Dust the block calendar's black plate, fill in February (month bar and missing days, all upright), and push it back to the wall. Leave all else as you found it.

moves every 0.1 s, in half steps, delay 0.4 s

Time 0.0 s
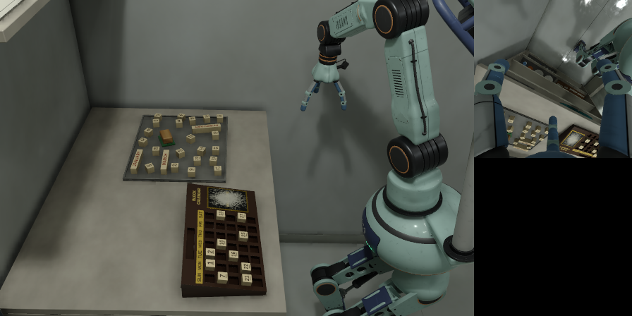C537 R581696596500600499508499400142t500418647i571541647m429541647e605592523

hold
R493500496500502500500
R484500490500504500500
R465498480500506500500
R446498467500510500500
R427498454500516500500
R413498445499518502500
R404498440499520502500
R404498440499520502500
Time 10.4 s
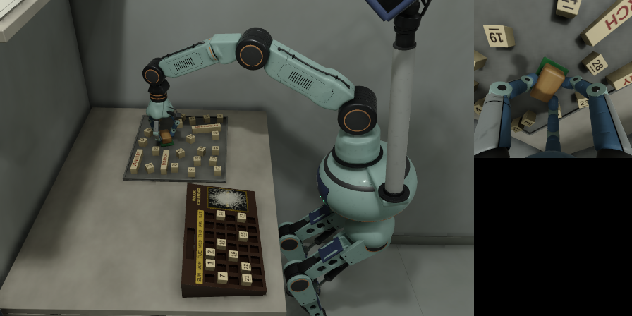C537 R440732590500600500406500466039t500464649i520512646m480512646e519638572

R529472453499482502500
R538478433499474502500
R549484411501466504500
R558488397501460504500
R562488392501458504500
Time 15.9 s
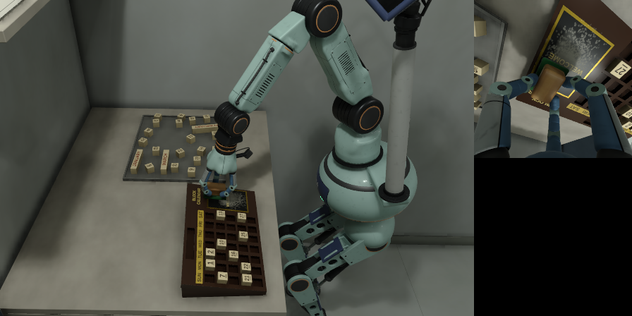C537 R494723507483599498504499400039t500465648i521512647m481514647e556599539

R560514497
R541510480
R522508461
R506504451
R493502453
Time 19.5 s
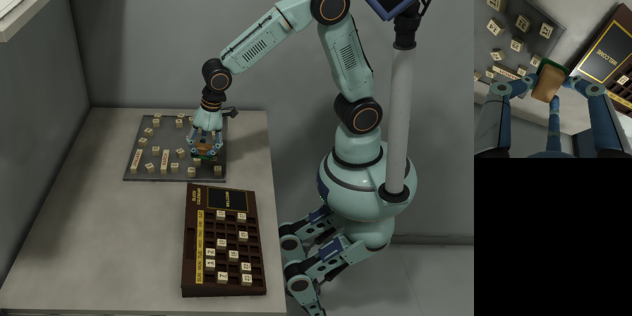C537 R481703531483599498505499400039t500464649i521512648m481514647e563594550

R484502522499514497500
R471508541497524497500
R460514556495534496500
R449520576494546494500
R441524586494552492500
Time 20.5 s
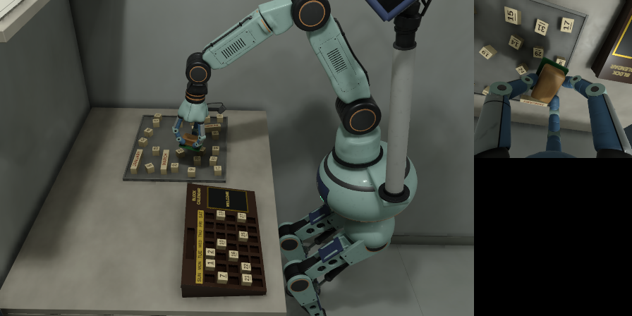C537 R467708552489599499463495407039t500464649i521512648m481514647e547603555

R439536587500554494500
R446532577499548496500
R455528565501540496500
R467522546501528498500
R480516527500518500500
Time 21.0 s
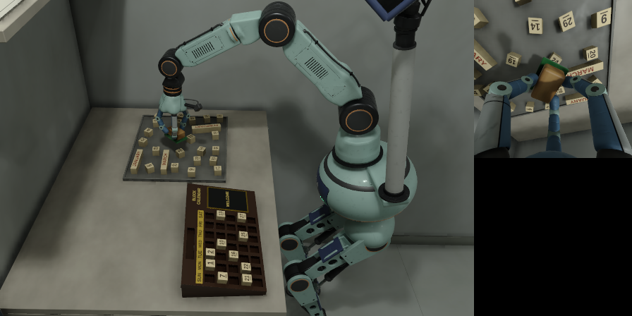C537 R452716574496600499423497436039t500464649i521512648m481514647e532617563

R492508512
R499502504502502501500
hold
hold
R498514499
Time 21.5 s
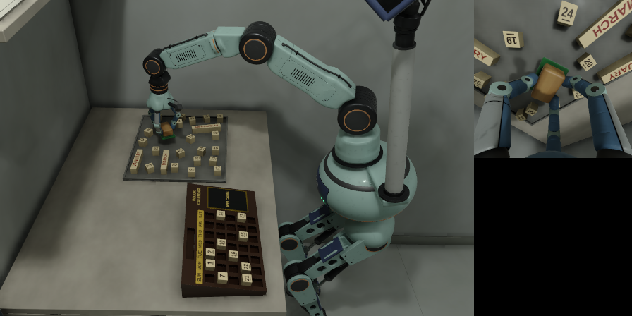C537 R441724590500600500406500465039t500464649i521512648m481514647e522633571

R498530499
R500532500
R503528499
R501520498
R500512500
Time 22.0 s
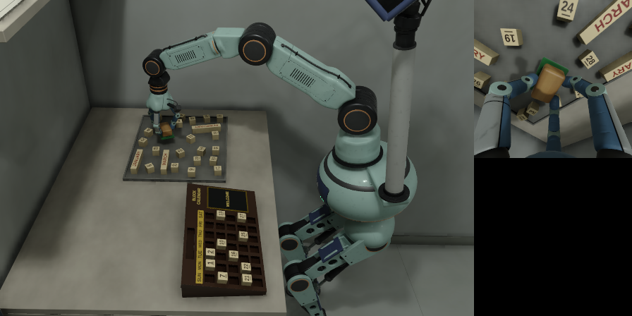C537 R441725590500600500406500466039t500464649i521512648m481514647e521634571

R500506500
R500502500
hold
hold
Rt500491500i499500500m497502500
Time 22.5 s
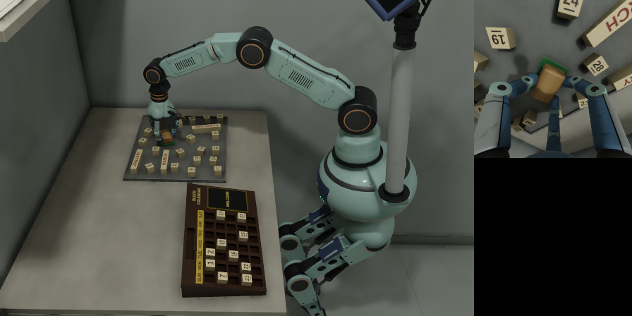C537 R441732590500600500406500466039t500464649i521512648m481514647e520637572

Ri500499500m496502500
Rt500490501i501500500
Rt500492500m499500500
Rt500495499i501501500m500499500
Rt500499498i501501499m500498500
Rt500501498i501501499
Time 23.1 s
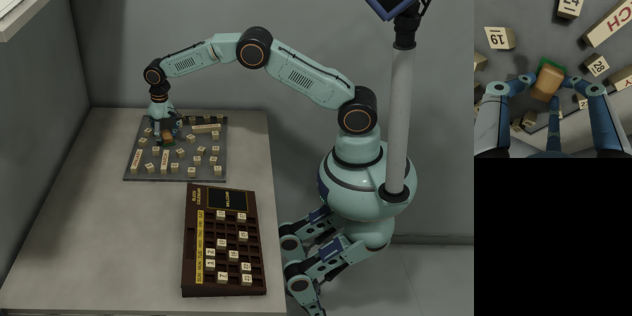C537 R441732590500600500406500466045t500458649i521511648m479515647e520637572

Rt500502499i501501499m499499500
hold
hold
hold
R500478500t500512500i501501500m499500500
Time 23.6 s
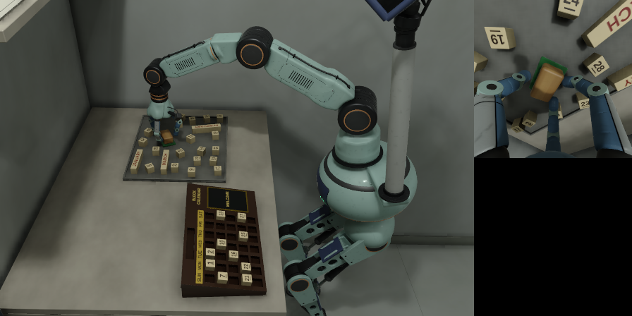C537 R441732590500600500406500466050t500452647i522512647m478514647e520637572

R502456501
R509452503500492500500t500513500
R516464508498482499500t500502499i499500499m501499499
R531476515500468500500t500504499i494497498m506497498
R546488520501452498500i499500500m501499500
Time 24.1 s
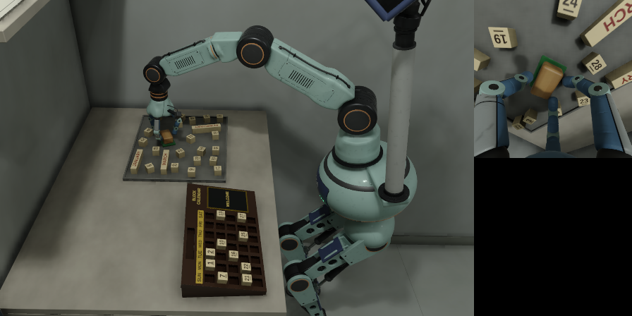C537 R441727590500600500406500466045t500462647i523513647m477513647e521635571

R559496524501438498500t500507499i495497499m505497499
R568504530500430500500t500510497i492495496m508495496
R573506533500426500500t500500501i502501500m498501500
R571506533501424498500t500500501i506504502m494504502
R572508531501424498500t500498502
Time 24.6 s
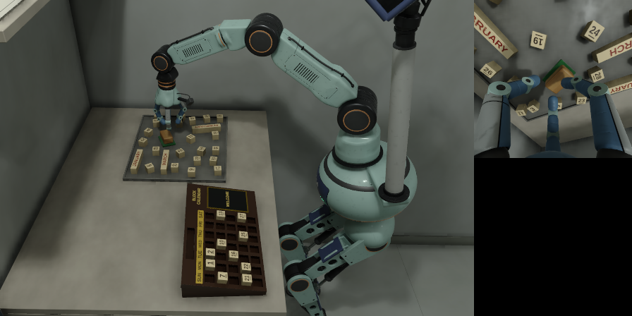C537 R449721594500600500421500439037t500468646i521512646m479512646e526627572

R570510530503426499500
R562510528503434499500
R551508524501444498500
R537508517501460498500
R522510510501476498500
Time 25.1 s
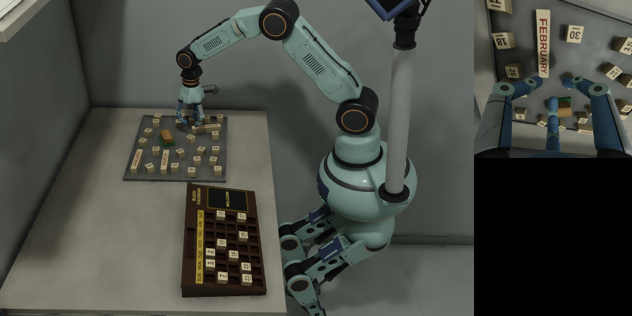C537 R469723602500600499479499402038t500472647i523513646m478513646e536615574

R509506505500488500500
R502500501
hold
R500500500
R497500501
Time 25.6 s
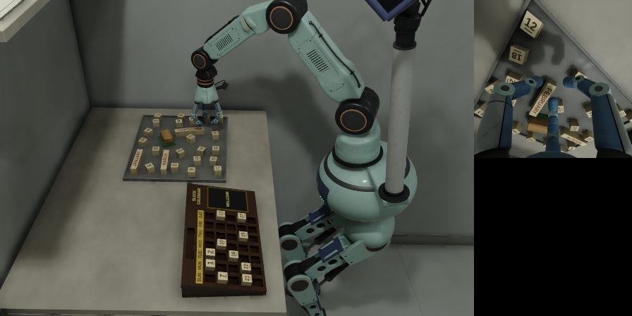C537 R479726607500600500519500402039t500472647i523514646m477514647e542610576

R487496502
R474492502
R452492505500502500500
R430494508501502503500
R408496511501502503500
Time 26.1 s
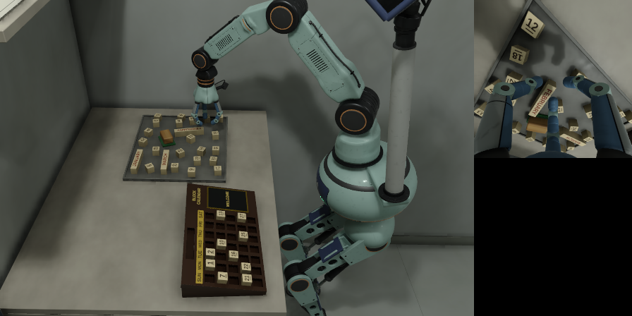C537 R479725607500600500519500402039t500472647i523514646m477514647e542610576

R393496510501502503500
R387500510501502503500
R389502511501502504500
R401504511501502504500
R418504510
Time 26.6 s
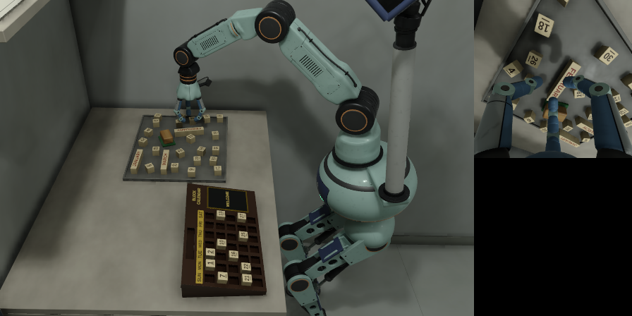C537 R460723609499600500518501402039t500472647i523514646m477514647e534619578

R442506508501502503500
R463508504
R483504501
R494502500499500502500
hold
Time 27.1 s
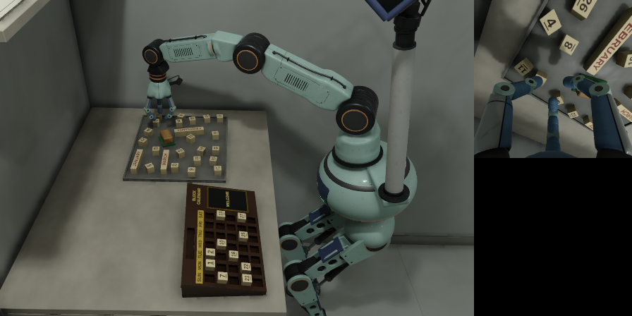C537 R434724612498600501516501401039t500472647i523514646m477514647e518646583

hold
Rt500494500i497498501m503498501
hold
Rt500494500
Rt500494500i497498501m503498501
Rt500496500i497498501m503498501
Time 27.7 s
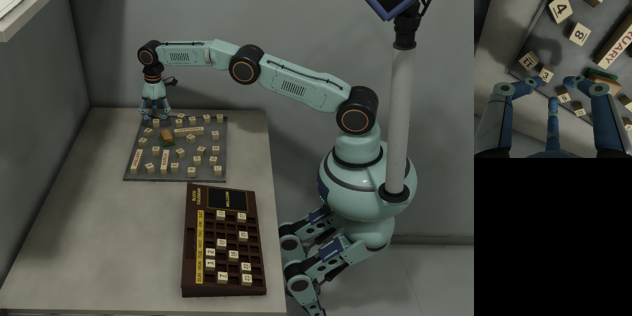C537 R431725612497600501516502401039t500472647i523514646m477514647e515656584

hold
Ri497498501m503498501
Ri497498500m504498500
Ri496498500m504498500
Ri495497499m505497499
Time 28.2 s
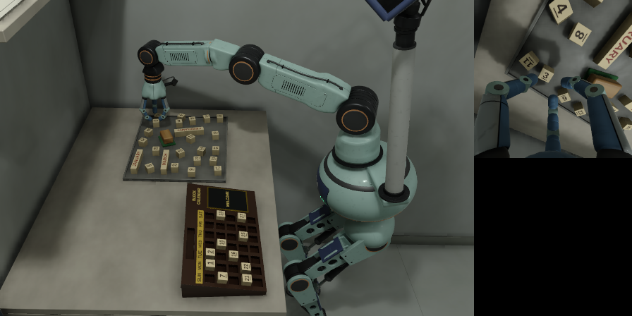C537 R431725612497600501516502401039t500463647i519511648m481511648e515656584

Ri495497499m505497498
Ri495497499m506497498
R500502500i497498499m504498499
R500514500500498500500i497498499
R502526501
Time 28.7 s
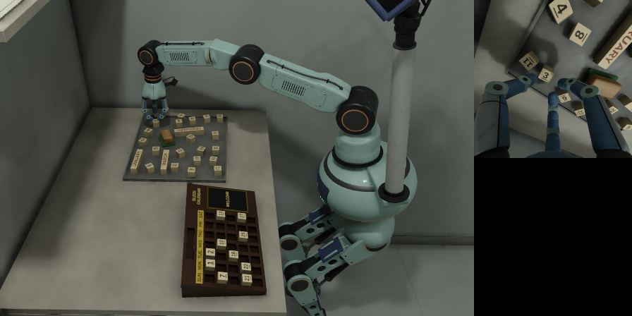C537 R431725612497600501516502401030t500463647i514508648m487508648e515656584

R502528501500498500500
R500526500
R501520498
R500514500
R498506499
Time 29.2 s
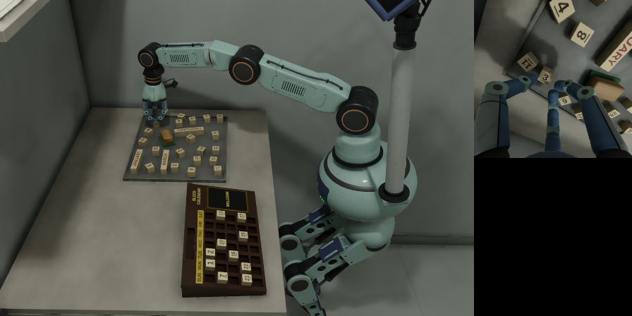C537 R431728612497600501517502401023t500463647i509505647m491505647e515657584

hold
R500500500
hold
Rt500504501
Rt500502502
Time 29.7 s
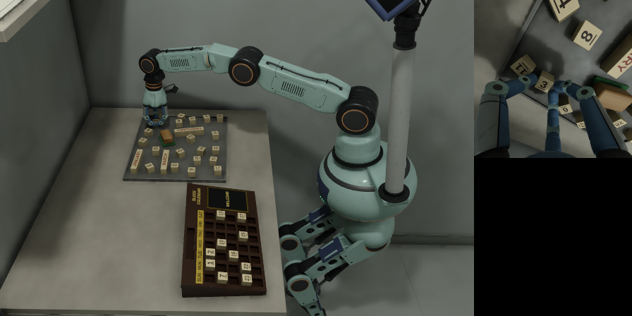C537 R431733612497600501517502401022t500463647i509505647m491505647e515658584

Rt500503501
Rt500504500
Rt500506500
hold
Rt500506499m500499499
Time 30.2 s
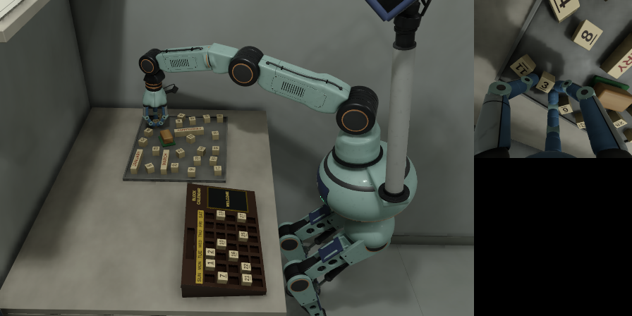C537 R431733612497600501517502401021t500465648i508505647m491505647e515658584

Rt500508498m499498499
Rt500508498i501498499m499497499
Rt500508497i501497499m500496499
Rt500508497i501496499m501495499
Rt500509497
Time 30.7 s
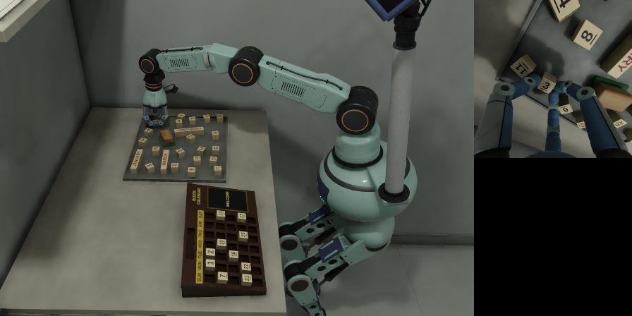C537 R431733612497600501517502401019t500469649i508506647m491506647e515658584

hold
R500496500
R500480500
R501462498500502500500
R506458487500508500500
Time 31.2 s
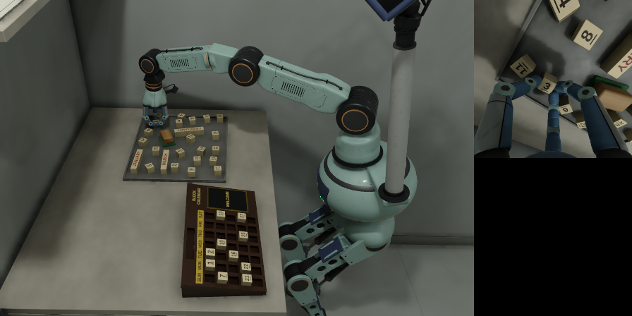C537 R431733612497600501517502401018t500471648i509507647m491506647e515658584

R512462472498516499500
R519470450498530499500
R529478427498546499500
R537484403496558499500
R544488390494566500500
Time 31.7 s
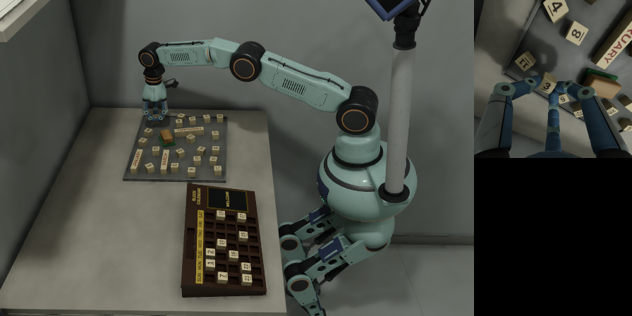C537 R432725610497600501513502401018t500471648i509507647m491506647e516653583

R546490385494570500500
R548490385494572498500
R546492385495572496500
R546492385495572496500
R545494386495572496500
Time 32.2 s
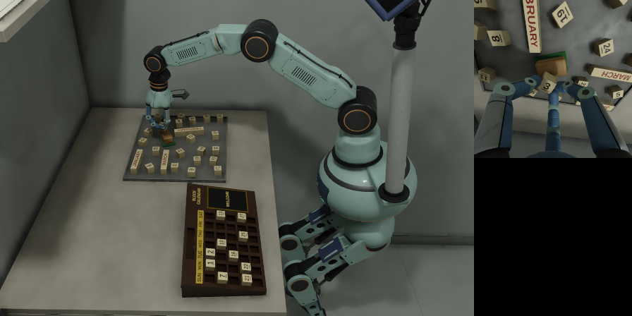C537 R441720586497600500463498407018t500471648i509507647m491506647e523631571

R546494385495572496500
R544494384495572496500
R544494384492572497500
R546496385493572496500
R548498385496572494500
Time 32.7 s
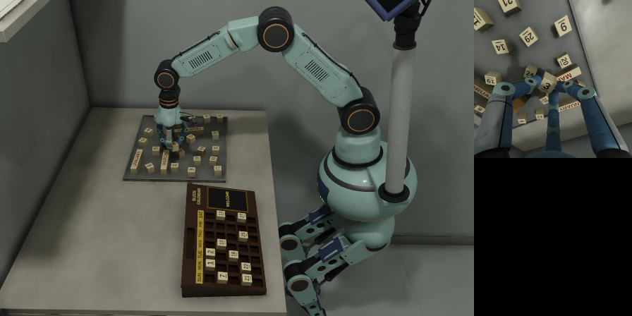C537 R454718554498600498412497452018t500471648i509507647m491506647e532616556

R546498385495572496500
R546498385495572496500
R543498386496572494500
R544500384496572494500
R546500385496572494500
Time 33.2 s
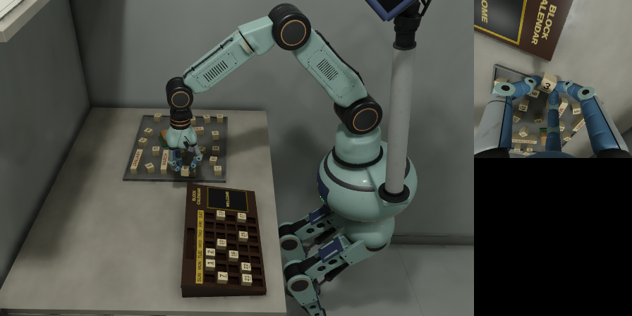C537 R467717522499600496402500518018t500471648i509507647m491506647e540610545

R546500385494572494500
R545500386494572494500
R544502388496570494500
R539504397496562492500
R533504416498552495500
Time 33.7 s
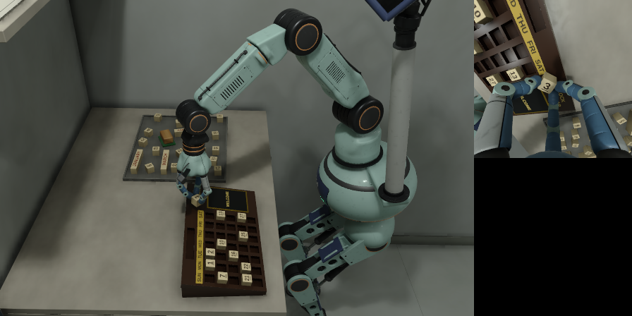C537 R480717490500600494435504576018t500471648i509507647m491506647e544609533

R524504443497538497500
R514504465497524497500
R506504483499512497500
hold
hold
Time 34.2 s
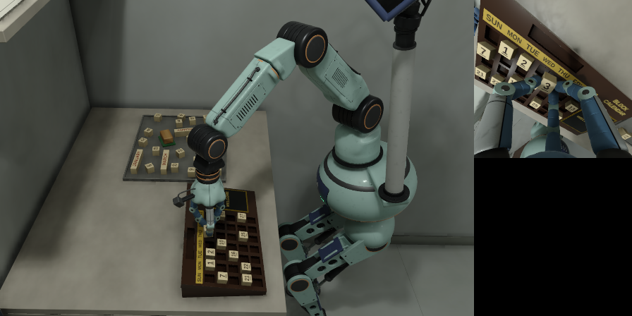C537 R490717463500600492487508599018t500471648i509507647m491506647e546612521

hold
R499510504503498499500
R498520506506498496500
R499520504
R500516500
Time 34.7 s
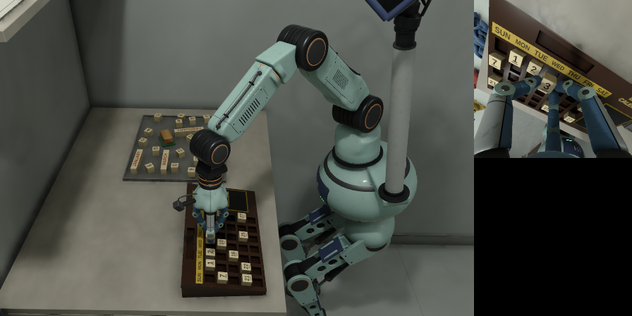C537 R492718460501600491495509599018t500471648i509507647m491506647e546613518

R500510500
R497506501
R495504502
R495502502
R499502502506500508500
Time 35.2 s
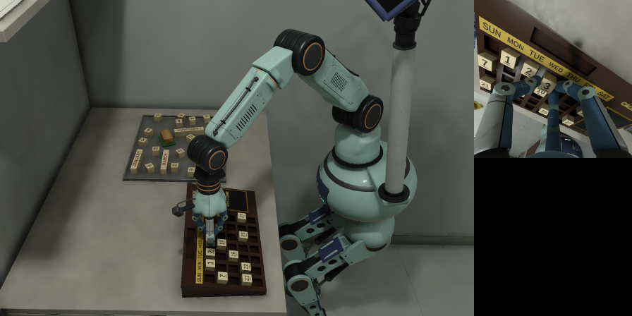C537 R491722460503600493494507600018t500471648i509507647m491506647e544616517

R503506499509502516500
R506508496509502518500
R506508496507500517500i500498500
R503504497502500511500m501496499
Ri499497500
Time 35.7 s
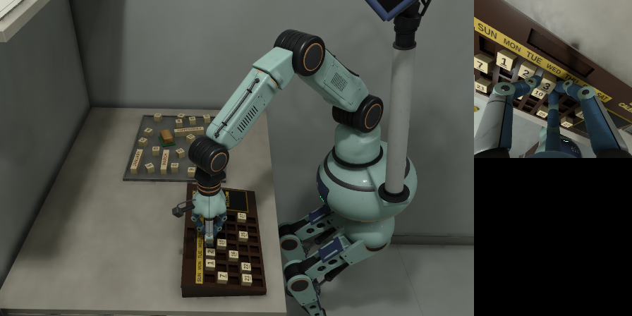C537 R491723461499600496494504600018t500471648i509506646m491506647e544616517

hold
hold
Rt500497499i502500500m498501500
hold
Ri503500500
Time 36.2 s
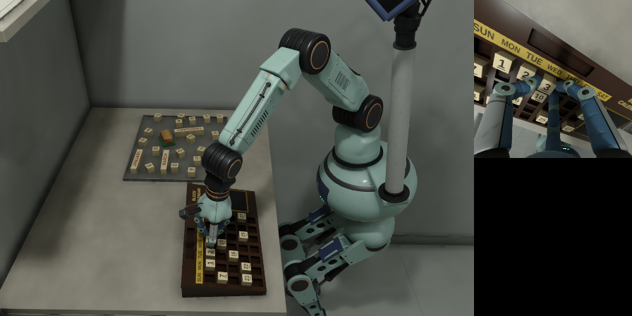C537 R491724460489599499495500600019t500471648i509507647m491507647e547614515

Rt500496500m498501500
Rt500495500i502501500m499500500
Rt500494501
Rt500492502i500501500m501499500
Rt500491502i499500500
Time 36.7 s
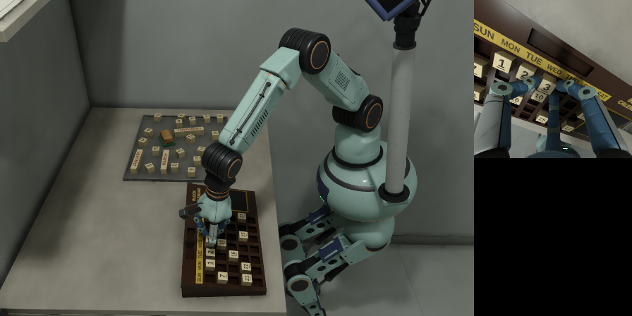C537 R491724460489599499495500600023t500469647i511508648m489508647e547614515

hold
R501502498t500491502
hold
hold
R501500496t500496501i502501500m497501500
R503488499t500510499i512505499m487506499
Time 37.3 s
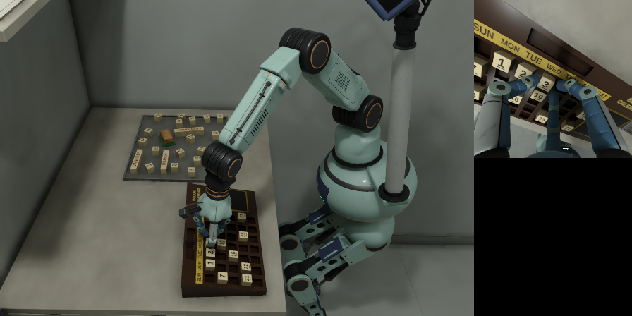C537 R491724460489599499495500600025t500466647i511508648m489508647e548614515

R504476501t500512498i512505499
R502472511502492501500t500509498
R497474527503482499500t500501500
R491484552505466498500i502501500
R485492575507450498500
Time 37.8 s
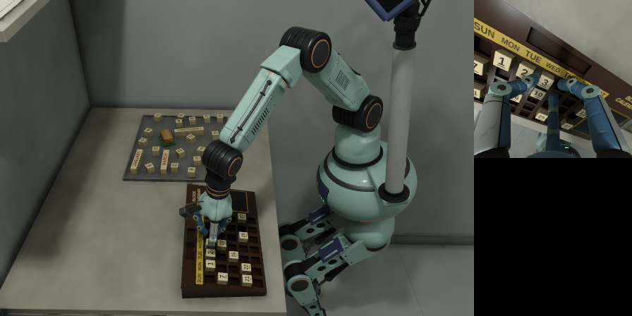C537 R492722460489599499495500600031t500469647i517510647m483510647e548614516

R482498597507436498500t500499500
R477502611507426498500
R476504614509424499500
R475504618510422497500
R477506617510420497500
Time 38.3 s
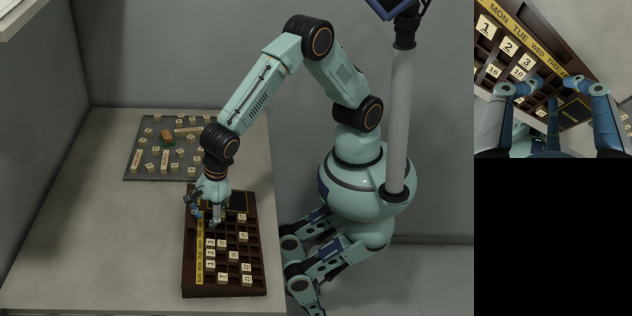C537 R490717474490599500464497593038t500473647i523513647m477514646e550608523

R478506615509420499500
R476506614507422498500
R475504616508420496500
R477506617508420496500
R476508619507420498500
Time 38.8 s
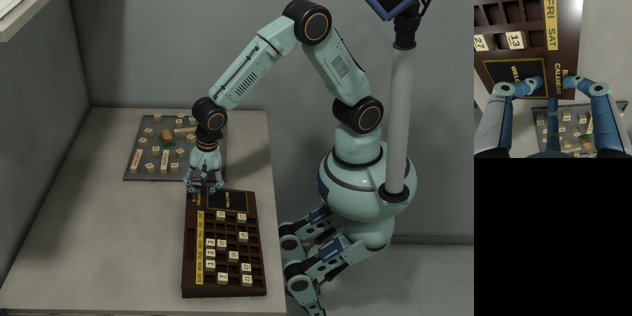C537 R483719506492600499411493544039t500473647i524514647m477514646e550603537

R475508616507422498500
R476508614507420498500
R476508614505420498500
R475508616505420498500
R475510616505420498500
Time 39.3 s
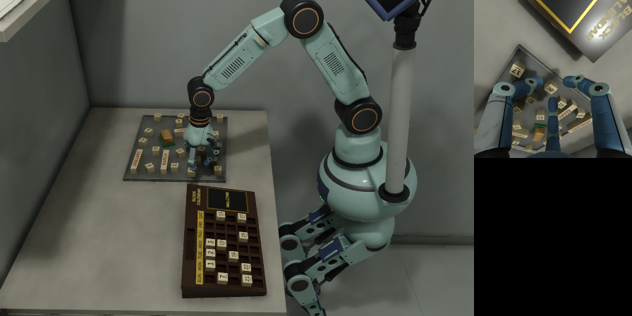C537 R477720538495600499404495471039t500473647i524514647m477514646e548603548

R477510617505420498500
R475508616504422499500
R476510612503424499500
R481510599503430497500
R484508583503442499500
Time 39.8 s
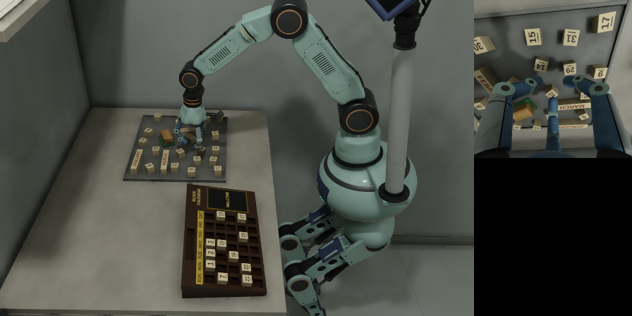C537 R470723570498600499450498413039t500473647i524514647m477514646e542608559

R486506559503460499500
R492506537503474499500
R497504516502488501500
hold
hold
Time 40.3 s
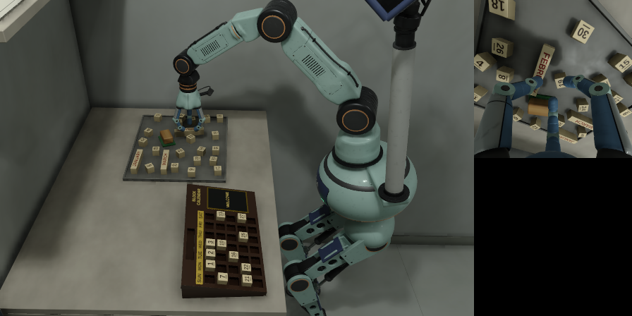C537 R464725597500600499511499401039t500473647i524514647m477514646e535616572

hold
hold
R497512501
R497524503
R499528502
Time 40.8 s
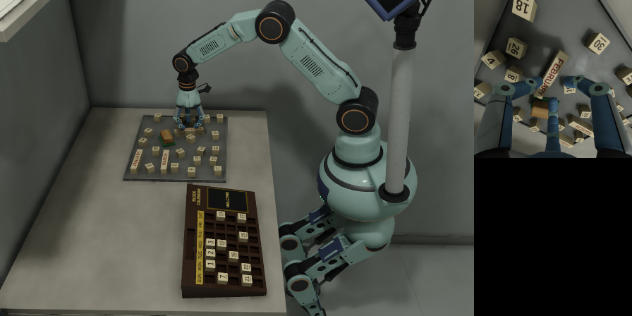C537 R464726601500600500519500402039t500473647i524514647m477514646e534618574

R500526500
R500520500
R500514500
R500508500
hold
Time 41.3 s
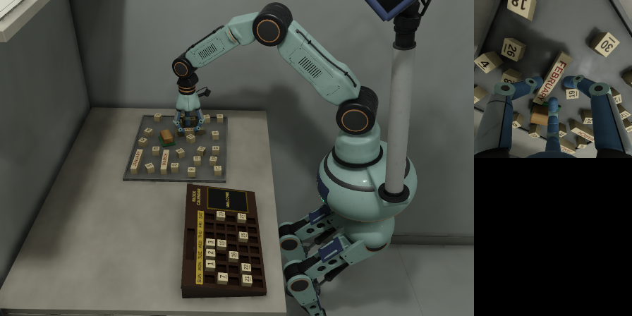C537 R463731601500600500519500402039t500473647i524514647m477514646e532620575

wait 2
Rt500503501i499500500
hold
Rt500503501
Rt500503501
Rt500503501
